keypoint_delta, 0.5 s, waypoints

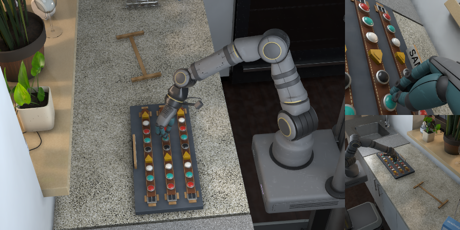R -62 1425 1277, 0 100 0, -74 0 -67, 0, tips 13 39 103, 20 44 105, 5 41 104. Base. Camera 1481, -2 72 69, 100 3 0

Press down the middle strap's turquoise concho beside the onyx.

R499498510500501501500501501t501510496i498494498m500496498 B500500500
